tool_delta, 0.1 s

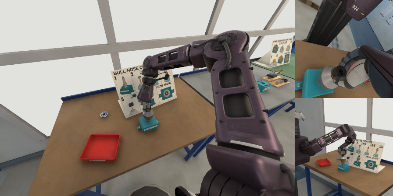R 3 363 333, 0 100 0, -28 0 -96, 23, tips 14 20 105, 20 57 106, 5 56 106, -8 36 47, -18 35 43. Base. Camera 526, 0 67 74, 100 0 0

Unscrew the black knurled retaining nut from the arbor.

R501500501500500501485t499505499i500498500m500498500r500500500l500500500 B500500500
